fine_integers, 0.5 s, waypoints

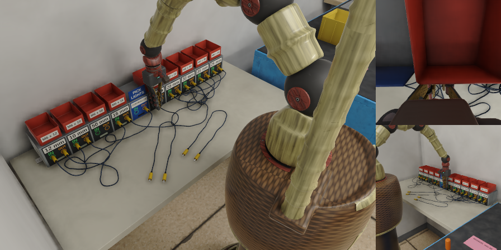R 671 -180 54, -2 0 -100, -20 -98 0, 11. Base. Camera -44 602 883, 43 -60 -68, -82 -57 -2
67121,-17976,5351,-31226,3227,286,1077,0,0,0

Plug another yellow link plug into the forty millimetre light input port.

68772,-18358,5895,-31326,3233,-222,19,3,-1,0
